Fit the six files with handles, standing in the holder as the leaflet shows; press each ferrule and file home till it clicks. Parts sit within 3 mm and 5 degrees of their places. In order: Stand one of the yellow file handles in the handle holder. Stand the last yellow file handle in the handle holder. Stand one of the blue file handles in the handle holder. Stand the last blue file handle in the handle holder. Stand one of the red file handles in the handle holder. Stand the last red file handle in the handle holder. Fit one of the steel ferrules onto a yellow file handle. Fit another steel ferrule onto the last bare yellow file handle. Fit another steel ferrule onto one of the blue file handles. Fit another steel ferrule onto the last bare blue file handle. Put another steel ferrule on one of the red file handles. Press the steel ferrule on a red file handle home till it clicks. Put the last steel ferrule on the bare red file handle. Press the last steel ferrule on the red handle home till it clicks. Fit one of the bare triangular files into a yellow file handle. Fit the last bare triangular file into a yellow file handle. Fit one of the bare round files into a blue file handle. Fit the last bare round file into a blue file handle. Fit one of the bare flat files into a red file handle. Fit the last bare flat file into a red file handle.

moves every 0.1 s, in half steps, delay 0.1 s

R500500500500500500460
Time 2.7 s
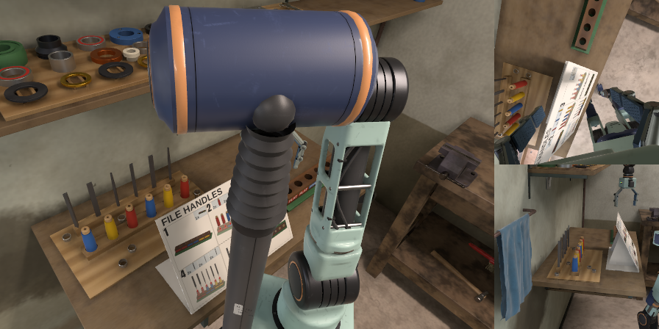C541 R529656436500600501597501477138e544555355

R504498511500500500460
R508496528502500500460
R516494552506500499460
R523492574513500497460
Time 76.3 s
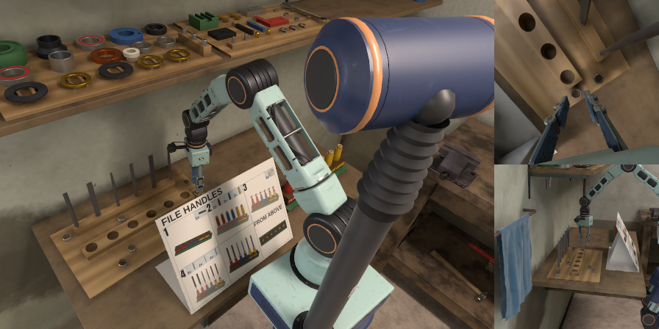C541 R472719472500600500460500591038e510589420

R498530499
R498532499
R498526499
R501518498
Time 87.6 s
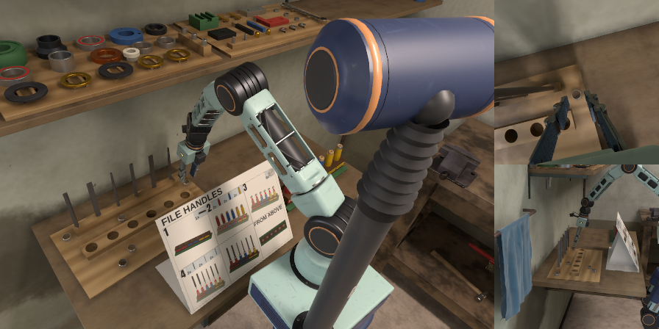C541 R463719482482597519572500569038e504590414

R494534506
R496526505
R497518503
R497512501500500500462
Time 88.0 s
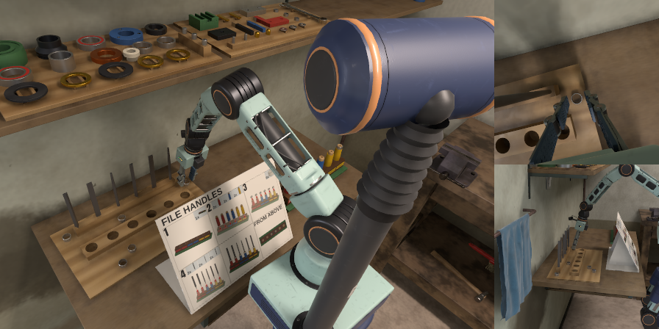C541 R461726483482597519572500569038e503594417

R499506502
hold
R500502500
hold
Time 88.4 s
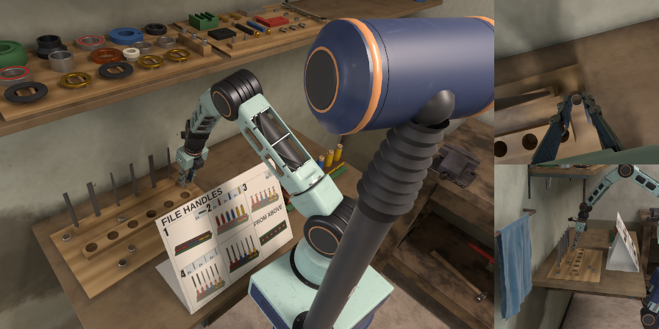C541 R461727484482597519572500569025e502596417

hold
R504482499
R512460502
R537444508
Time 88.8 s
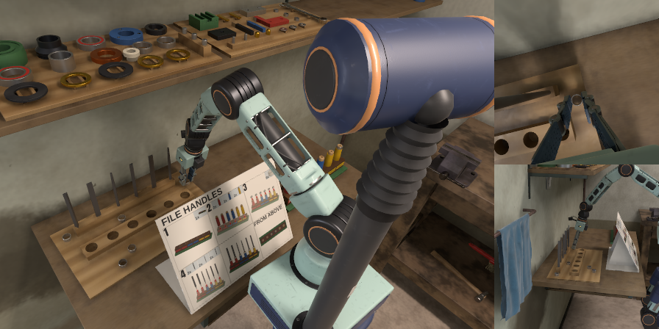C541 R462725484482597519572500569024e503594417

R564442517e544452495
R584448521e554454503
R592456522e557458506
R596462521e558462509
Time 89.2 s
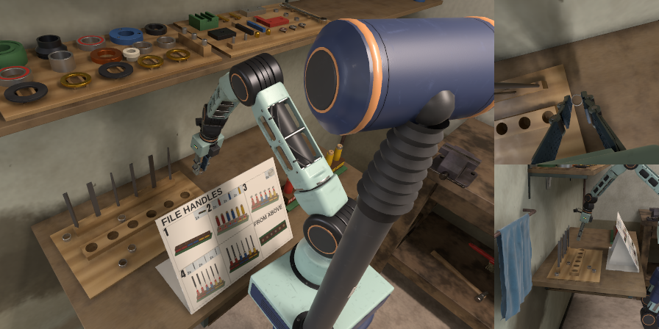C541 R477713487482597519572500569024e512585416

R594466521e556468508
R596470521500500500500e556472508
R598470522e555476506
R596470521
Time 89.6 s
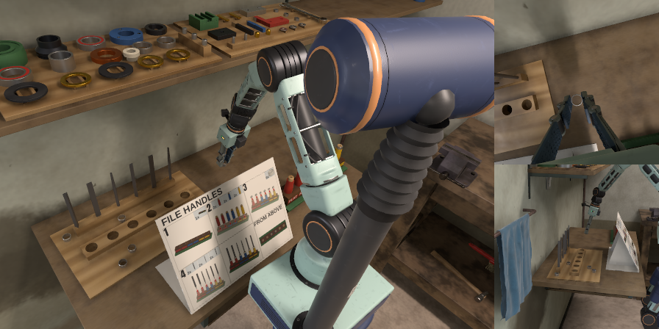C541 R498705492482596519572500569024e525577418

R596472521
R596474521
R600474522
R600474523
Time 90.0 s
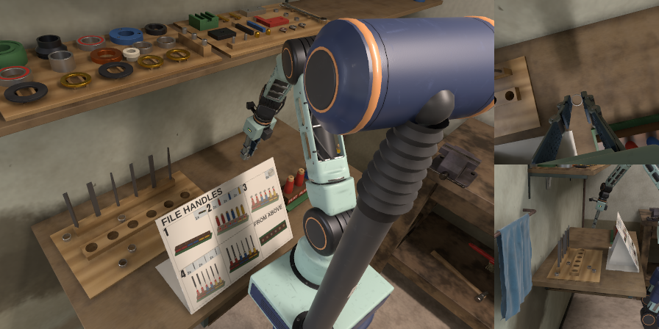C541 R520699497482596519572500569024e537572419

R600474523498502499500
R598476522
R600476523
R599478520
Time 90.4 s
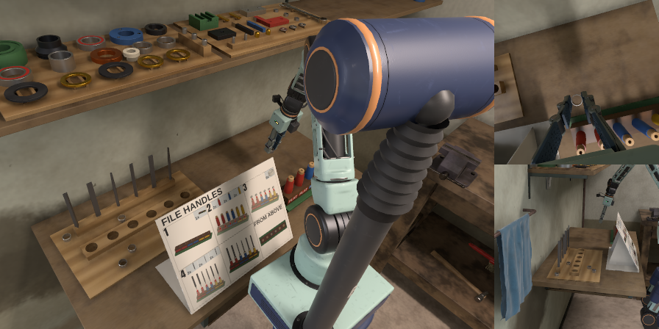C541 R542693502482597518573500569024e548571420

R598478522e534504511
R600480522e534508513
R600482523e539510517
R601484521e541514518
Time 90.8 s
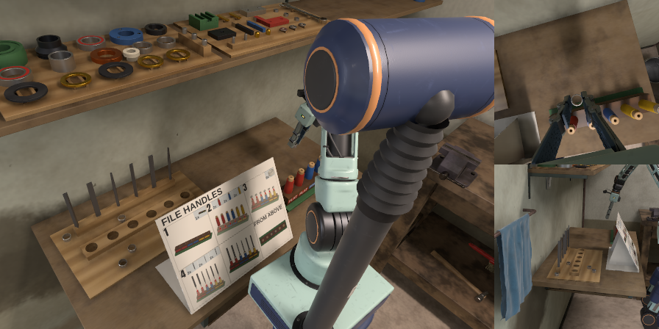C541 R564688507482597518573500569024e556572423

R603486521e542518520
R602490523502502501500e545522523
R600496523
R592510520
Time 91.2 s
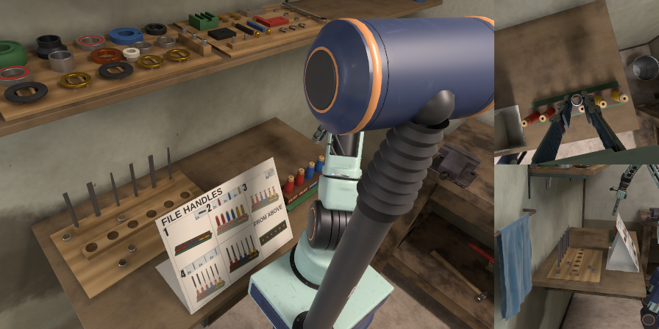C541 R587685512482597519573500568024e566576428

R583524517
R555538512
R525542506
R508530503
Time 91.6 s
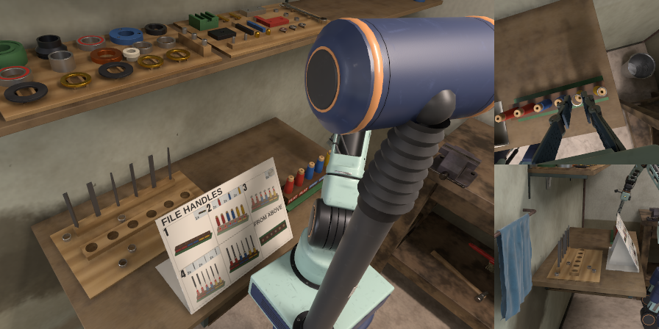C541 R602692515482596519573501568024e576583434

R502514501
hold
hold
hold
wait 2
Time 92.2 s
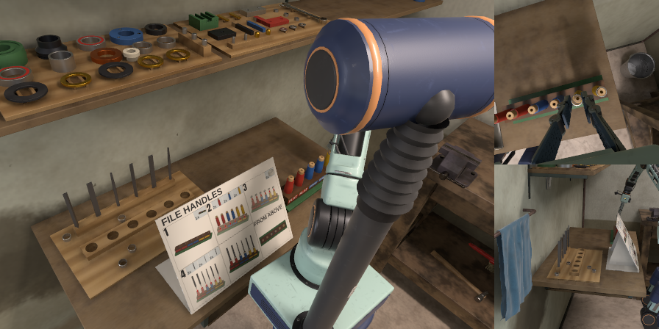C541 R603695515482597519573500568024e577585435

hold
R500510500
R500520500
R500522500
R502516501
R500514500
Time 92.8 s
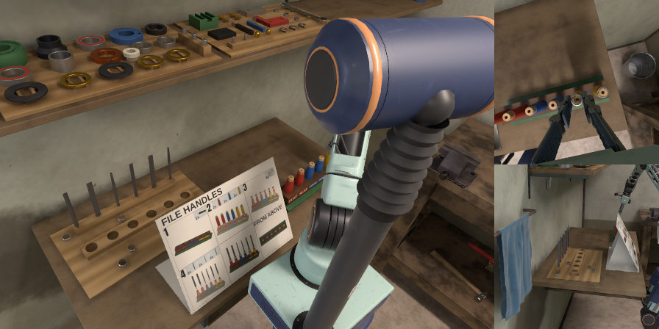C541 R603698516482596519573500568024e577586436

R500516500
R500522500
R500526500
R498524499
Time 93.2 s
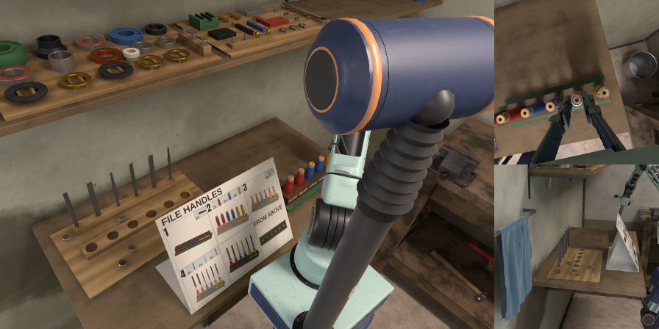C541 R603701516482596519573500568024e578588437

R498528499
R498528499
hold
R499512497
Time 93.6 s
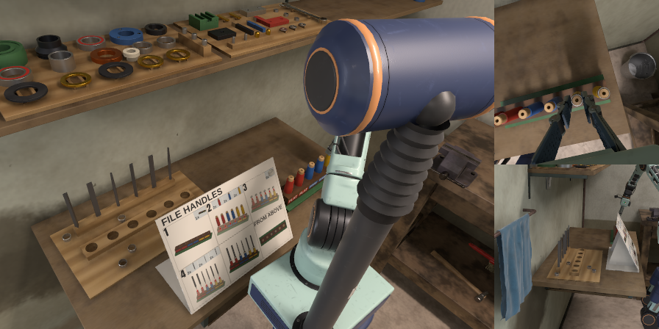C541 R603702516482596520573499568024e578588437

R497502497
R498494499
R498488499
R498488499
